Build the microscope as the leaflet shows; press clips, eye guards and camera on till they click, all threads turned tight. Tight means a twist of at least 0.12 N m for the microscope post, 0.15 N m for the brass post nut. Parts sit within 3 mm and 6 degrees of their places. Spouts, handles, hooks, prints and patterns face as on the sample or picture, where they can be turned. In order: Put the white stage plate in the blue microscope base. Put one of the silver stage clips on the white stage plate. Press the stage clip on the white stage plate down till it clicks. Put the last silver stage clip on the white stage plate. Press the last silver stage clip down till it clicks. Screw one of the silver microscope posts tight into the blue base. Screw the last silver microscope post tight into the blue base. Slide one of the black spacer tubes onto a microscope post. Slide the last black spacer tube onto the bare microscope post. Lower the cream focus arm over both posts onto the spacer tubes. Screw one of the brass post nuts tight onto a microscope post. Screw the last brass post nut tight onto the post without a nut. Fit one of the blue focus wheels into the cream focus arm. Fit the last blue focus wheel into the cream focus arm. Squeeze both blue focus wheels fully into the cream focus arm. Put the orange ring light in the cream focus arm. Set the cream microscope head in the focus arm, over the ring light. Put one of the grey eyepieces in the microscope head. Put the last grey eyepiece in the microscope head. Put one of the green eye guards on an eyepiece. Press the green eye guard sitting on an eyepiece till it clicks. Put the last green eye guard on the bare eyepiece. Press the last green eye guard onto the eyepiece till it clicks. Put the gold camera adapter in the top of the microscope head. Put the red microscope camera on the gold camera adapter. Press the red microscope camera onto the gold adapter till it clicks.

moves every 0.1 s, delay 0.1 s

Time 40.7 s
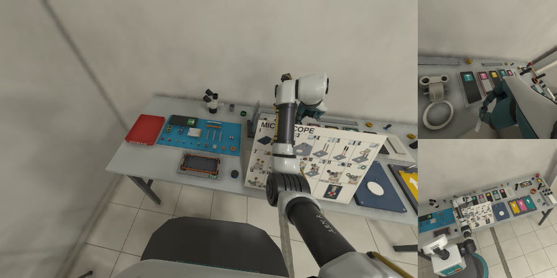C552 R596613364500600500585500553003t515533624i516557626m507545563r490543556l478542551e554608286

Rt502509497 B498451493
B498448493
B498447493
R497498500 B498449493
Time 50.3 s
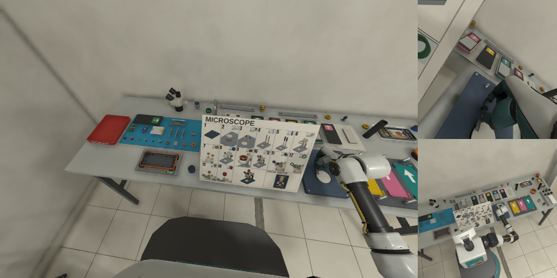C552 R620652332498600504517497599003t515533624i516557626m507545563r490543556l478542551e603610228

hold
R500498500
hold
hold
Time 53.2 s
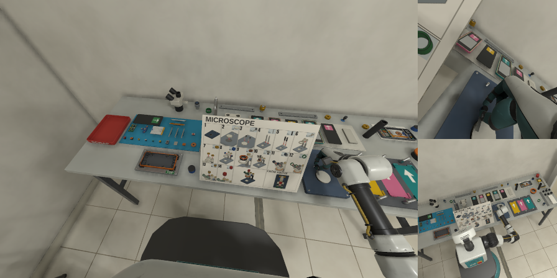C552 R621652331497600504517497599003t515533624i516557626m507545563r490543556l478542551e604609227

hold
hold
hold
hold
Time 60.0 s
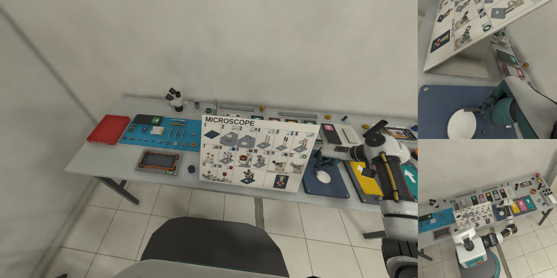C552 R621652331500600500427500568000t515539625i517550625m506543573r490541565l478539559e607602245

R499501499t501506499i501496499
R499501499500500499500m500500499r500500499l501500499
Rt501505499m500500498r500500498
Rl500500498
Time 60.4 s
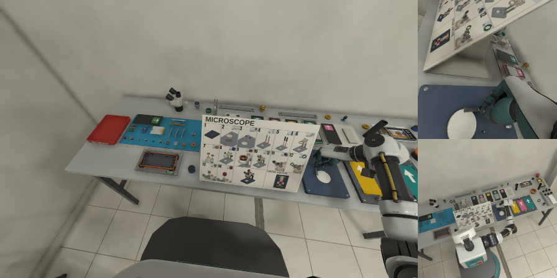C552 R621652331500600500426500568000t515540625i517551626m506543572r490541564l479539558e607602245

hold
R499500499m500500499
hold
R500500499500498500500
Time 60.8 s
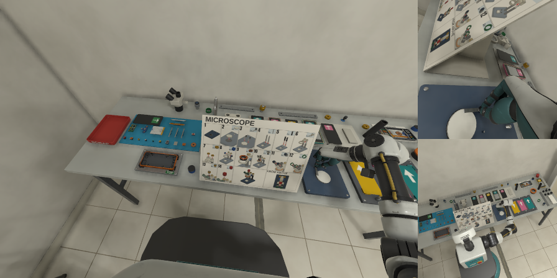C552 R621652331500600500426500568000t515540625i517551626m506543571r490541563l478539557e607602245

R499500499500496500500
R499500499500495500500r500500499
R499500499500495500500
R499500499500496500500
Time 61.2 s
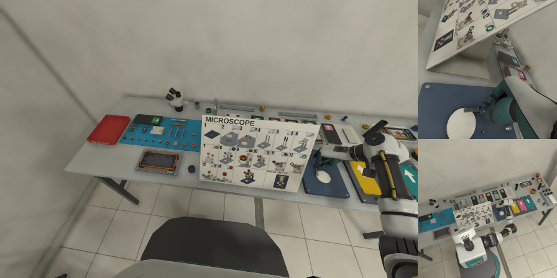C552 R621652331500600500423500563000t515540625i517551626m506543570r490541562l478539557e607602247

hold
hold
R499502498
R499504498
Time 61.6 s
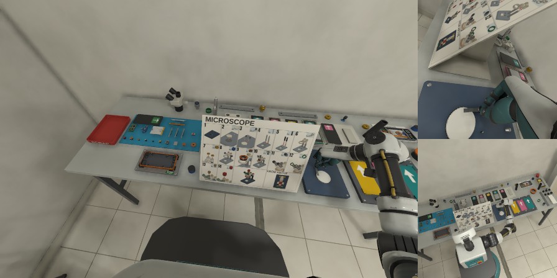C552 R621652331500600501421500562000t515540625i517551626m506543570r490541562l478539557e606602247

R499506498
R499508498
R499510498
R500512498
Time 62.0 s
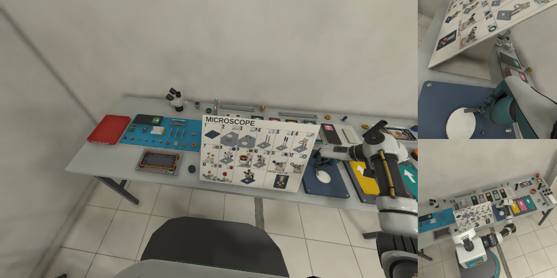C552 R622652331500600501421500562000t515540625i517551625m506543570r490541562l478539557e607603248

hold
hold
R499507498
R499504498
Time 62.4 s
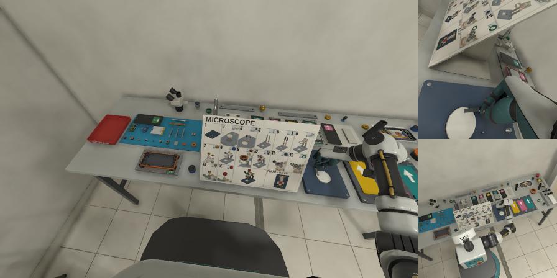C552 R622652332500600501421499562000t515540625i517551625m506543570r490541562l478539557e607603248

R500500499
R500497499
R499494499
R499491499
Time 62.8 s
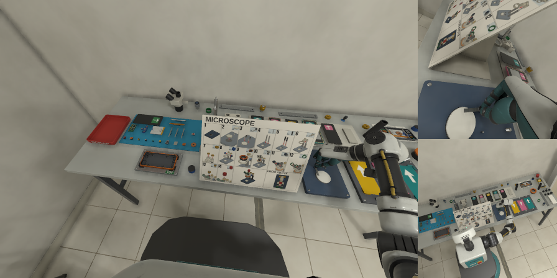C552 R621652331500600500421500562000t515540625i517551626m506543570r490541562l478539557e606602247

Ri500497499
Rr500500501
Rm500500501
Rl501500501
R499498499t500504499
hold
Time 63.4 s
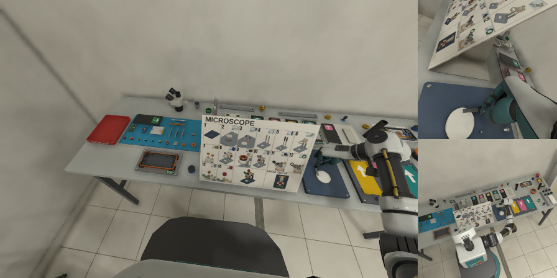C552 R621650331500600500421500562000t514539625i517551625m506543571r490541563l479539558e607602247

Ri500498499r500500501
Rm500500501
R499498498t501504499i500499500
Rt501503499i500501500m500500502r500500501l500500501
hold
Rt500505499i500499500l500500501
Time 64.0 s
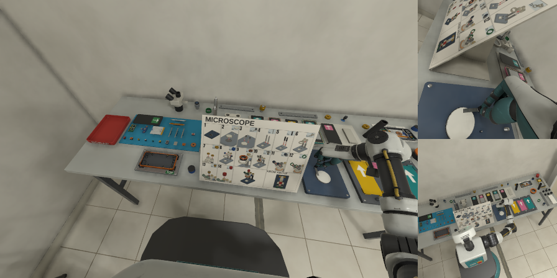C552 R621650330500600500421500562000t515539625i517550625m506543573r491541565l479539558e607602247

Rt500503499i500501500r499500501
Rt500504499i500501500l500500501
Rt501505498i501496499m500500499r499500500l500500499
Rm500500498r500500498
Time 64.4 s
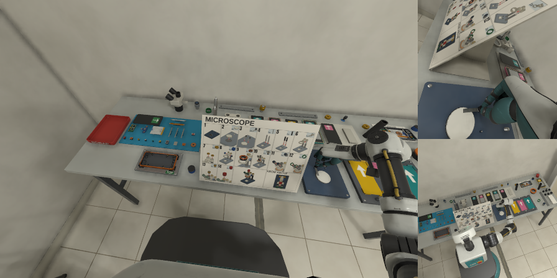C552 R621650330500600500421500562000t514541625i517553626m506543573r490541565l479539559e607602246

R499492499500501500500l500500498
R500483500500504500500m500500498
R504479500500509500500r500500499
R507485499500515500500
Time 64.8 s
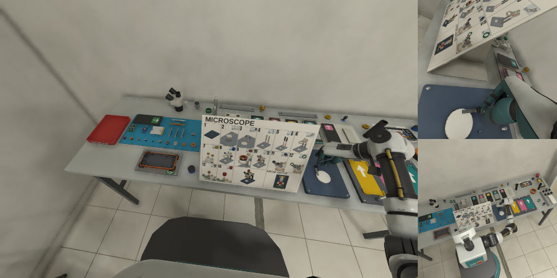C552 R622646331500600500425500566000t514541624i517552626m506543571r490540563l478539557e609600245

R509492499500519500500i500497499
R510495499500521500500l501501499
R511495500500521500500
R511495500500521500500
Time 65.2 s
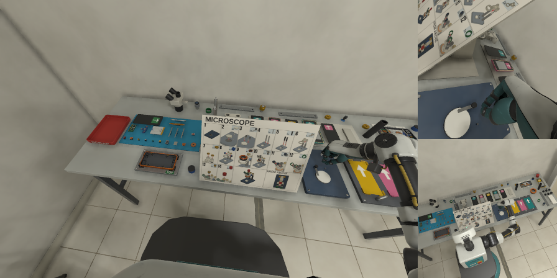C552 R625644331500600500442500581000t514540625i517551626m506543571r490540563l479540557e612598240

R510496500500522499500t501504499
R510496500501522499500i501498499
R510496500501522500500
R511495500500521500500t500503499i501500500l500499501
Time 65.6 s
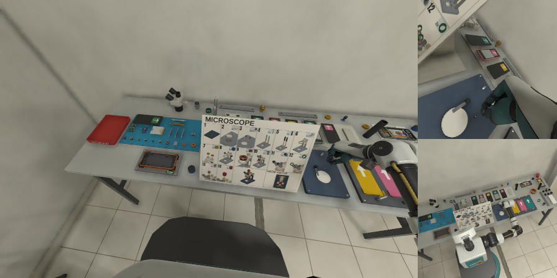C552 R630643331500600500471500596000t514539625i518550625m506543571r490541563l479540556e615595232

R510495500500521500500t500502499i499502500m500500501r500500501
R510495500500521500500t500502499m500500502r500500502l500499502
R510496500500522500500t500503499i499502500m500500503r500500502
R510496500500521499500i500501500
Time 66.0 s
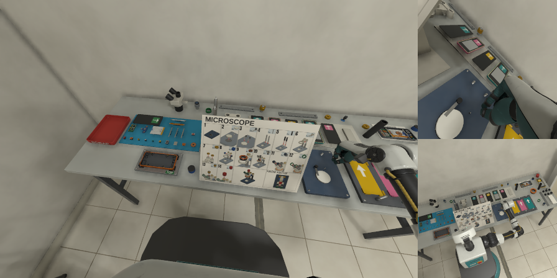C552 R634642331500600500495500600000t514538625i517550625m506543572r490540564l479539558e615594230

R510496500500522499500
R510495500500521500500
R511496500500522500500
R511496500500521500500i500502500
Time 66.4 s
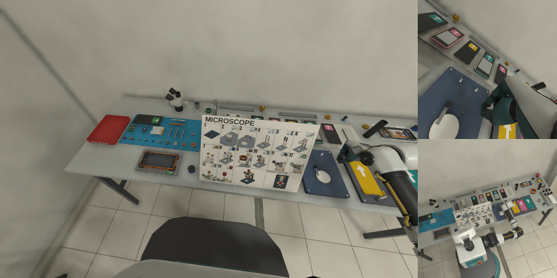C552 R639640331500600500527500596000t514538625i517550625m506543574r490540565l479539558e613597230

R510496500500521499500
R510495500500521499500
R510496500500522500500
R511495500500522500500
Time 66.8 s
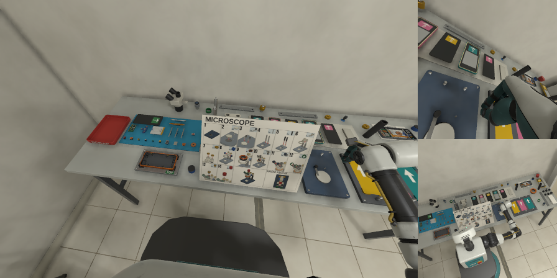C552 R644639332500600500553500585000t514538625i517550625m506543574r490540565l479539558e610602233

R510496500500522500500
R510496500500521499500
R510496500500521499500
R511495500500521500500
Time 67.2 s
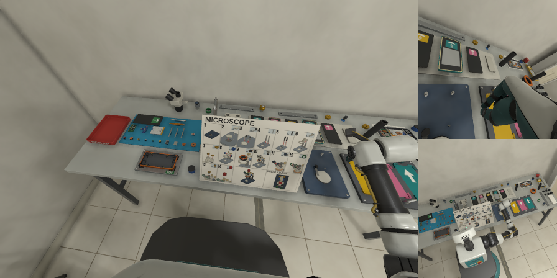C552 R648638332500600500574500567000t514538625i517550625m506543574r490540565l479539558e605606239

R510495500500521500500
R509496500500520500500
R507496500499516499500
R505496500500512499500
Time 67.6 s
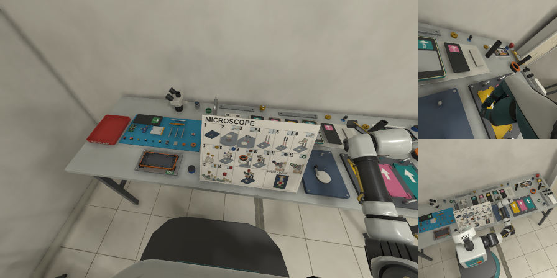C552 R652638332500600500588500547000t514538625i517550625m506543574r490540565l479539558e602608245

R503497499500508500500
hold
hold
hold
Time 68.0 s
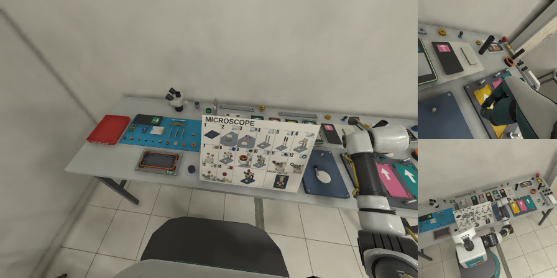C552 R653637332500600500592500539000t514538625i517550625m506543574r490540565l479539558e600608249

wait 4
B500499500
B499497501
B499493502
R500498499 B498489503
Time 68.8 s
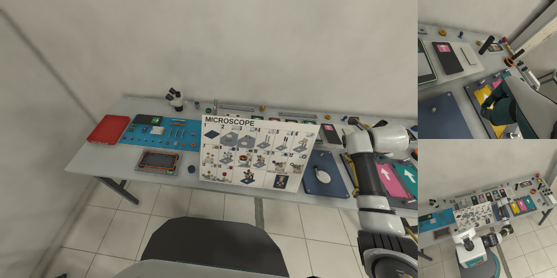C552 R653637332500600500592500539000t514538625i517550625m506543574r490540565l479539558e601608249

B498485504
B497482506
B497479507
B496476507
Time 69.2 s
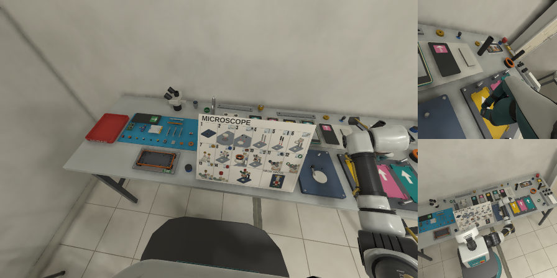C552 R653637332500600500592500539000t514538625i517550625m506543574r490540565l479539558e602608249

B495472508
B495469509
B495466510
B494464511
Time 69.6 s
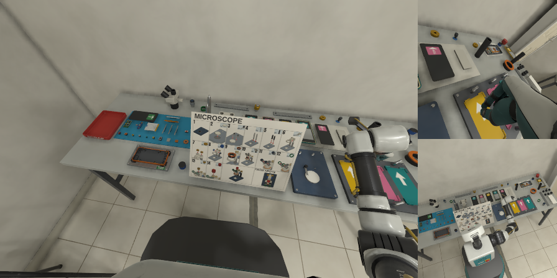C552 R653637332500600500592500539000t514538625i517550625m506543574r490540565l479539558e602608249

Rt501503499 B494461512
B493459512
B493456513
B493454514
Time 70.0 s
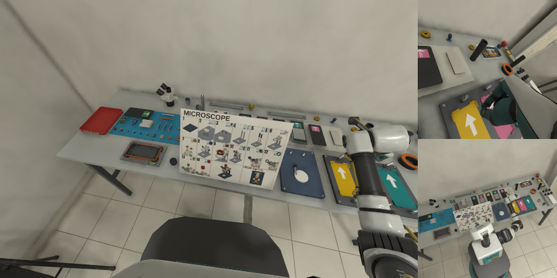C552 R653637332500600500592500539000t514538625i517550625m506543574r490540565l479539558e603608249

B493452514
B492451514
Rm500500499 B492450515
B492449516
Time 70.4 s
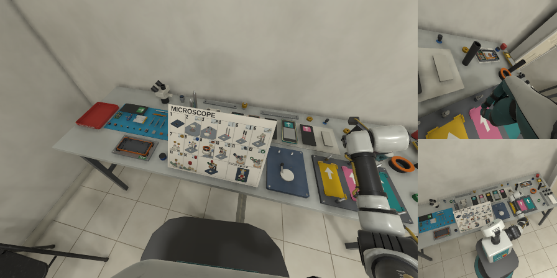C552 R653637332500600500592500539000t514538625i517550625m506543574r490540565l479539558e603608249

B492449515
B492448515
B492448516
B492447516
